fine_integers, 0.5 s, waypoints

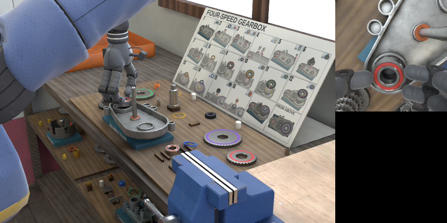R 610 -9 82, 0 0 -100, -97 -25 0, 40, tips 0 -36 161, 15 26 159, -15 26 159. Base. Camera -299 -922 597, 71 58 -40, 62 -78 -2
61011,-854,8155,24867,-19192,-18,3985,0,-3615,16107,1517,2648,15874,-1517,2593,15885,0,0,0

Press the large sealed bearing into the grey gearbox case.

60997,-985,7132,24866,-19187,-10,2480,0,-1564,15107,1517,1147,15175,-1517,1099,15188,-3,1,3
